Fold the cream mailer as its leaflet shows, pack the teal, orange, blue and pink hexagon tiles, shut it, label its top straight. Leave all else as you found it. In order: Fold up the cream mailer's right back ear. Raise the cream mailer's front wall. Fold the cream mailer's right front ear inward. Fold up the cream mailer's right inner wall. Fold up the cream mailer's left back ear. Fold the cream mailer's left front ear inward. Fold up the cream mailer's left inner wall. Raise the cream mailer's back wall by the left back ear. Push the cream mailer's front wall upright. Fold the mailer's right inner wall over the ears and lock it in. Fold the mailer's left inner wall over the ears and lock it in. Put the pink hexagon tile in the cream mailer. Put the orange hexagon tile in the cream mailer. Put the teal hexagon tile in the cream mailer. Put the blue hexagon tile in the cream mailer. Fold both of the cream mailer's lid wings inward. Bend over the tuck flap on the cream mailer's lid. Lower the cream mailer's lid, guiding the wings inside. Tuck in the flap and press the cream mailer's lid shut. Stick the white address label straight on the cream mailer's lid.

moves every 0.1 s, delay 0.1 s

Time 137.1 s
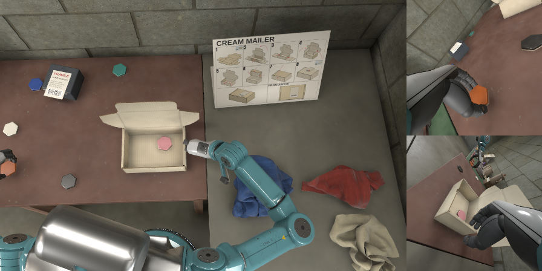C571 R490807346499595531404490526029t515525624i521569626m504569626e559773273 L315828336500600500458500409048t515485624i521423625m504422625e301731262

L529462504500510500500
L537475505500511500500
L545488507500511500500
R500500500 L551496508500510499500
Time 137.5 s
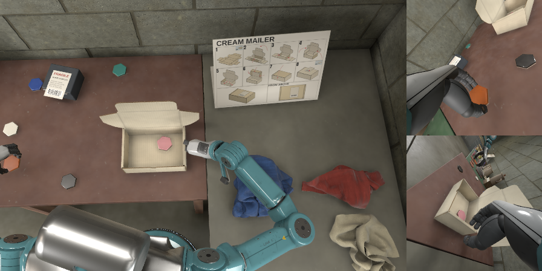C571 R490807346499595531404490526029t515525624i521569626m504569626e559773273 L328814339499600500444500417048t515485624i521423625m504422625e302727262

L555500508500510499500
L554500508500511499500
L554500509500511500500
L553499509500510500500
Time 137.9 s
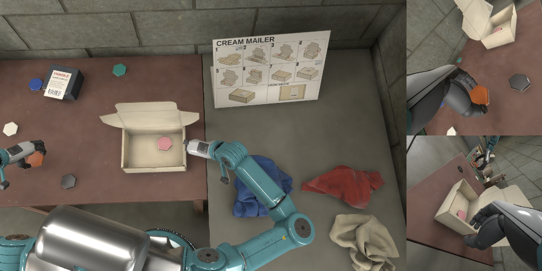C571 R490807346499595531404490526029t515525624i521569626m504569626e559773273 L351814342500600499432500427048t515485624i521423625m504422625e301740269

L553499509501510500500
L553500508501511499500
L554500508500511499500
L554500508500510500500
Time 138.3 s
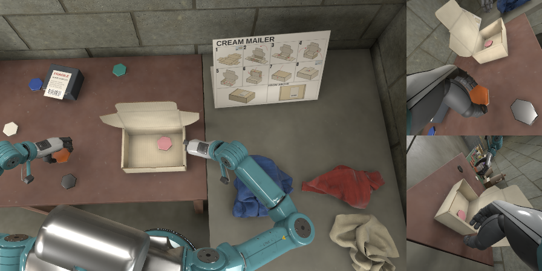C571 R490807346499595531404490526029t515525624i521569626m504569626e559773273 L374813345500600500421500438048t515485624i521423625m504422625e308764280

L554500508500510500500
L553499508500511500500
L553499507501511500500
L554500506501509500500
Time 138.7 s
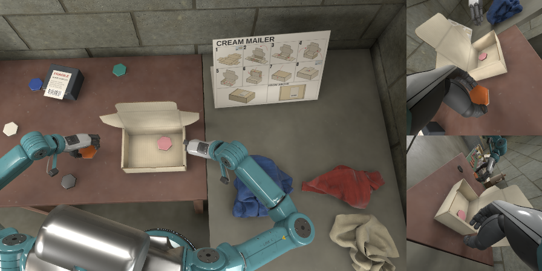C571 R490807346499595531404490526029t515525624i521569626m504569626e559773273 L397813349500600500413500451048t515485624i521423625m504422625e323778296

L554500503500507499500
L554500499500506499500
L554500497500505500500
L554500497500505500500
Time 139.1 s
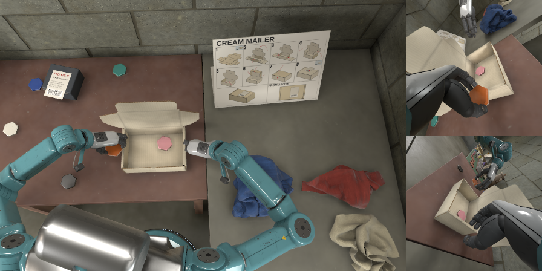C571 R490807346499595531404490526029t515525624i521569626m504569626e559773273 L418813349500600500408500460048t515485624i521423625m504422625e336783305

L554500497501505499500
L554501497501505499500
L552502497500505500500
L548506497500504500500
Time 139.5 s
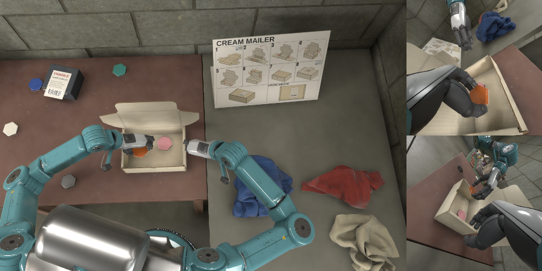C571 R490807346499595531404490526029t515525624i521569626m504569626e559773273 L444814348500600500405500468048t515485624i521423625m504422625e360786315

L534520498500503499500
L518535499
L506547500
L501549500501500500500
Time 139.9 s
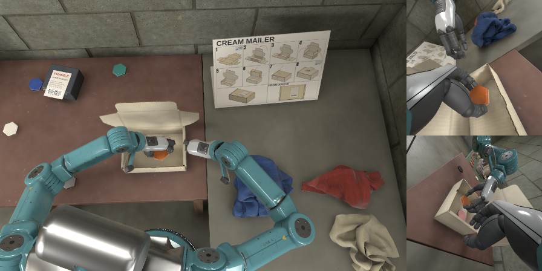C571 R490807346499595531404490526029t515525624i521569626m504569626e559773273 L456822347500600499404500471048t515485624i521423625m504422625e368789314

L499536499
L499518500
L500507500
L500503500
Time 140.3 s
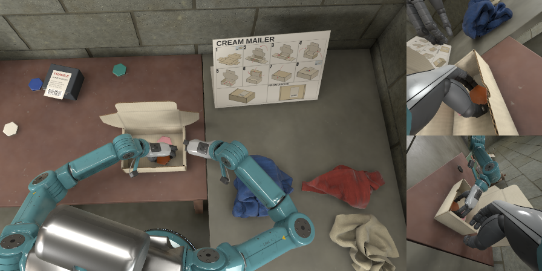C571 R490807346499595531404490526029t515525624i521569626m504569626e559773273 L456837347500600500404500471048t515485624i521423625m504422625e369794310

hold
hold
hold
L500500500t500492499i500505500m500503500
Lt500499500i500501500m500501500
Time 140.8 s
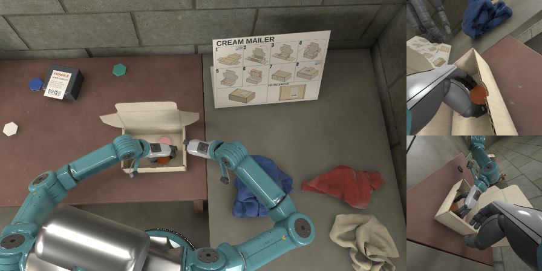C571 R490807346499595531404490526029t515525624i521569626m504569626e559773273 L456838347500600500404500471048t515486624i521422625m504422625e369794310

Lt500501500i500499500m500499500
L500500500t500501500i500498500m500498500
Lt500502500i500498500m500498500
Lt500502500i500497500m500497500
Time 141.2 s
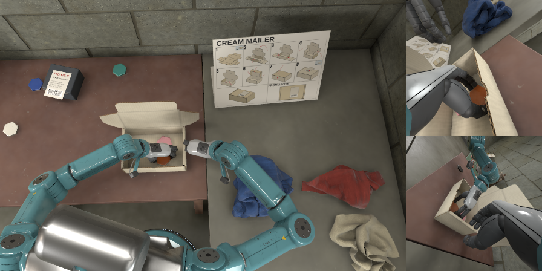C571 R490807346499595531404490526029t515525624i521569626m504569626e559773273 L456838347500600500404500471053t515488624i521420625m504420625e369794310

Lt500504500i500496500m500496500
Lt500503500
hold
Li500499500
L500495500t500502500i500497500m500497500
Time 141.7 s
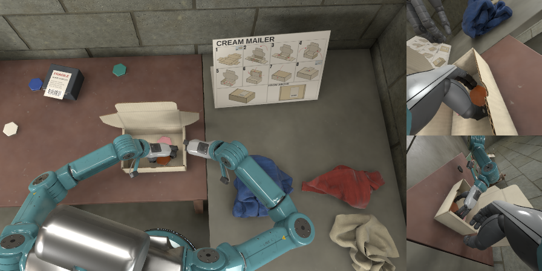C571 R490807346499595531404490526029t515525624i521569626m504569626e559773273 L456838347500600500404500471060t515491624i521416625m504416625e369794310

L500486500
L500471501t500504500i500495500m500495500
L500455501t500505500i500494500m500494500
L495451501
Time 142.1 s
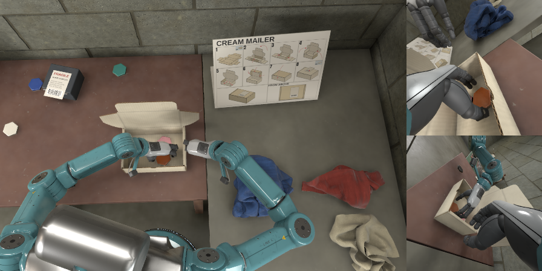C571 R490807346499595531404490526029t515525624i521569626m504569626e559773273 L456829347500600500404500471067t515494624i521412625m504412625e368791313

L485458501499498500500t500503500i500498500
L470472502499496500500
L455488502500494500500
L446498502500492500500
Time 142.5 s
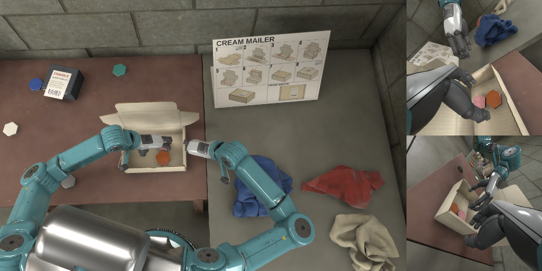C571 R490807346499595531404490526029t515525624i521569626m504569626e559773273 L447814348500600500405500467074t515498624i521409625m504408625e358787314

L442501502500492500500
L443500502499492501500
L443500502499492501500
R491499500498502500500 L446500503500491500500
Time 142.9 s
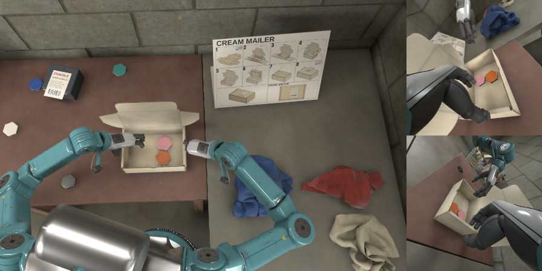C571 R490807346499595531404490526029t515525624i521569626m504569626e559773273 L423814349500600500410500456074t515498624i521409625m504408625e338785305

R474498500496504500500 L451500503500488500500
R462496500495504500500 L458500504500485500500
R459495500494504500500 L463500504499483501500
R459495500494505500500 L466499504499481501500
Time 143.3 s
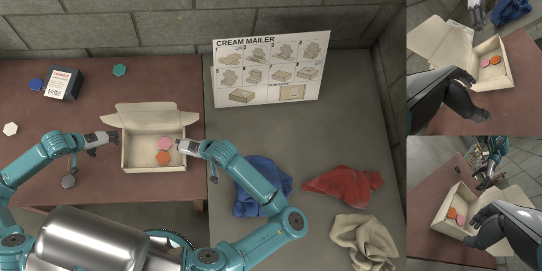C571 R481807346500597526405491531029t515525624i521569626m504569626e554776279 L405813350500600500418501442074t515498624i521409625m504408625e327782297

R458496500494505501500 L467499504500480500500
R458496500494505501500 L467499505500480500500
R459496499494505501500 L467499505500481500500
R459496499494505501500 L467499505500481500500
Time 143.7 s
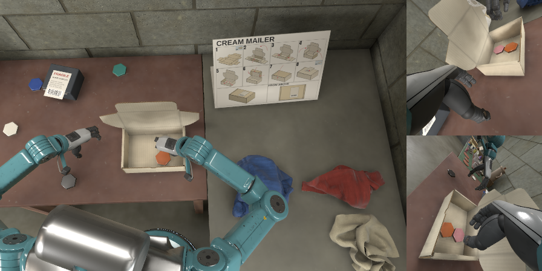C571 R461805346501599516408494539029t515525624i521569626m504569626e538781294 L388813352500600500441500419074t515498624i521409625m504408625e317777288

R459496500495505500500 L467499504500480501500
R459496500495504500500 L467500504500480501500
R459496500494504501500 L467500504500481500500
R459495500494505501500 L467500504500481500500
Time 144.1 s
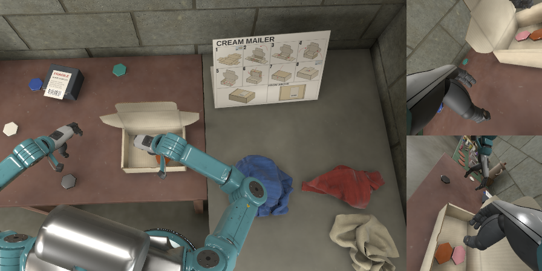C571 R443803346501600507411498546029t515525624i521569626m504569626e523782304 L374813354500600500467500406074t515498624i521409625m504408625e312772282

R459496499494505501500 L467500504500480500500
R468497500496504501500 L467500504500480500500e491486491
R485499500 L466499505500481501500
R497499500 L467499504500481501500
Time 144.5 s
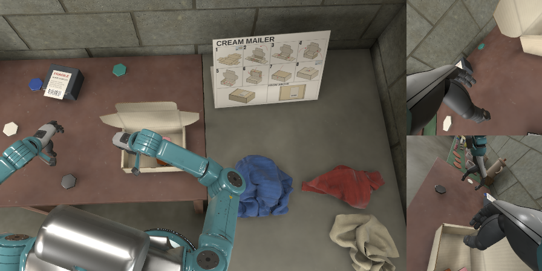C571 R428802345500600500414500551029t515525624i521569626m504569626e510781309 L360813356500600500496500400074t515498624i521409625m504408625e308767278

L468500504500480500500
L467500504500480500500
L466500504500481501500
L466499504500481501500
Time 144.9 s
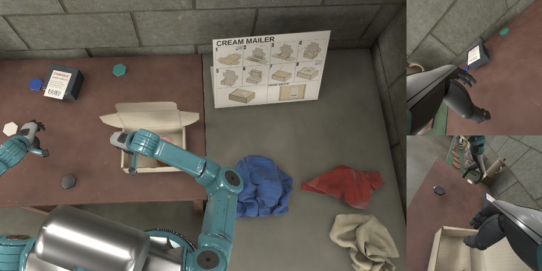C571 R428801345500600500414500551029t515525624i521569626m504569626e511782309 L347812358501600500521500402074t515498624i521409625m504408625e307764276

L467500504500480500500
L467500505500480500500
L467500504500481500500
L467499504500481501500
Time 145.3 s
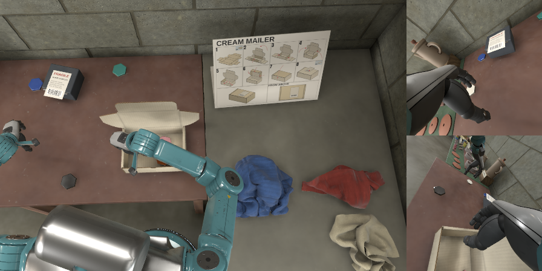C571 R428801345500600500414500551029t515525624i521569626m504569626e511782309 L331812360501600500552499414074t515498624i521409625m504408625e306763275

L467499504500480501500
L468500505500480500500
L467500504500481500500
L467500504500481501500
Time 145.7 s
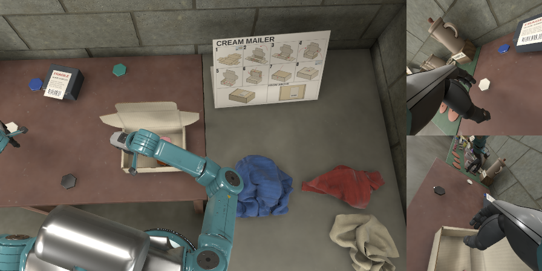C571 R428801345500600500414500551029t515525624i521569626m504569626e511782309 L317812362501600500574499433074t515498624i521409625m504408625e308765277

L467500504500480501500
L475500503500485501500
L488500502500493500500
hold
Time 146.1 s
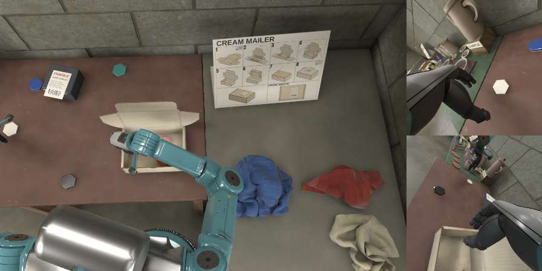C571 R428801345500600500414500551029t515525624i521569626m504569626e511782309 L306812363500600500588499452074t515498624i521409625m504408625e309767280

hold
hold
B500501497
B500502488
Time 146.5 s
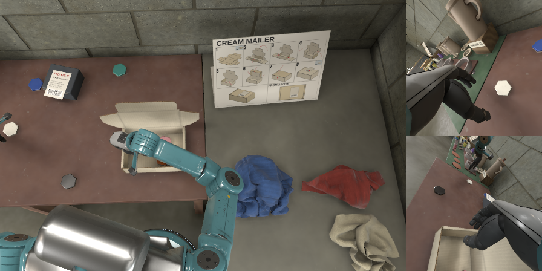C571 R429801345500600500414500552029t515525624i521569626m504569626e511782308 L305812364500600500588499453074t515498624i521409625m504408625e309767281

B499504476
B499506465
B499508454
B499510444
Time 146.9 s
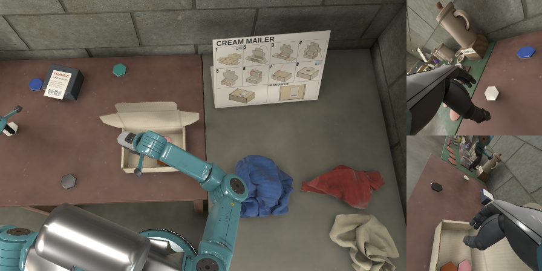C571 R437801345500600500420500560029t515525624i521569626m504569626e516782300 L317812377500600500583500444074t515498624i521409625m504408625e312767293

L500500500 B499511436
B499512431
B499513427
B499513426
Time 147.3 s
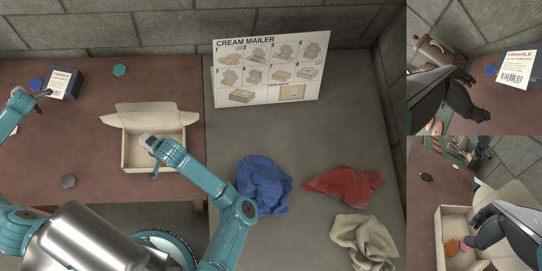C571 R453801343500600500433500574029t515525624i521569626m504569626e521782287 L340812396500600499571499430074t515498624i521409625m504408625e319767311

B499513426
B499512429
B499511434
B499510440
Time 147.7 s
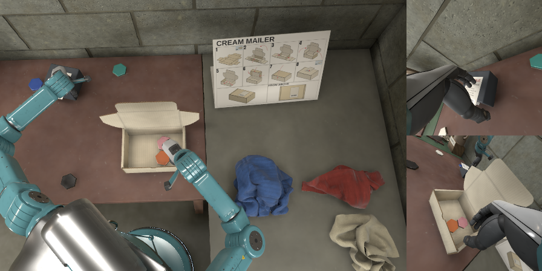C571 R471801336500600500451500587029t515525624i521569626m504569626e525782266 L373812413500600499554499416074t515498624i521409625m504408625e334767336

B499509448
B499507459
B499505470
B499503482
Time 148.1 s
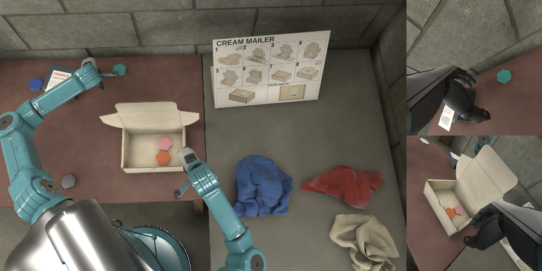C571 R483801329500600500465500594029t515525624i521569626m504569626e524782249 L398812421500600499540499408074t515498624i521409625m504408625e350767353

hold
hold
hold
hold
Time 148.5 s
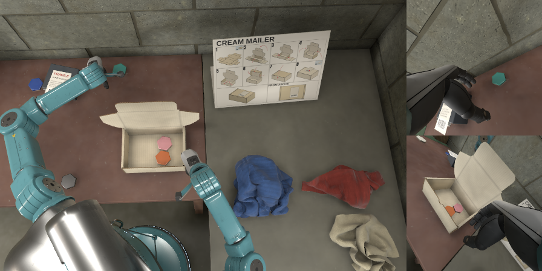C571 R484801329500600500466500594029t515525624i521569626m504569626e524782248 L400812421500600499539499408074t515498624i521409625m504408625e351767354

L501500502
L507503515
L514506529
L518511533
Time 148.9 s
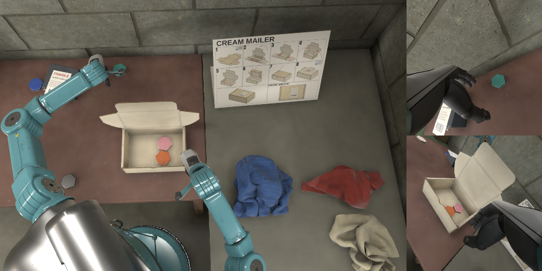C571 R484801328500600500466500594029t515525624i521569626m504569626e524782248 L402813425500600499539499408074t515498624i521409625m504408625e353769354

L517516531
L513523527
L511528522
L507525513
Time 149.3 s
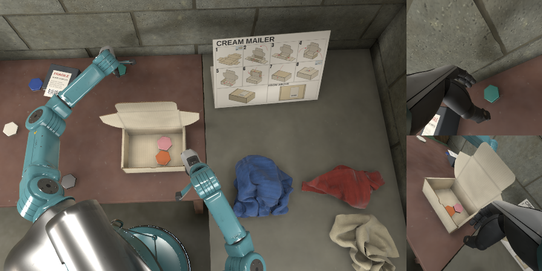C571 R484801329500600500466500594029t515525624i521569626m504569626e524782248 L409822439500600499539499408074t515498624i521409625m504408625e372775359

L502517505
L499509501
L500503500501500500500
hold
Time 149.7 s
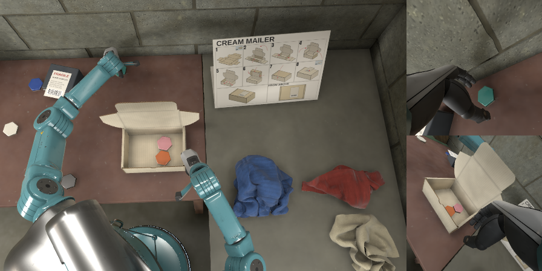C571 R484801328500600500466500594029t515525624i521569626m504569626e524782248 L409827440500600500539500408074t515498624i521409625m504408625e374777358

hold
L500512505
L501523509
L502525507
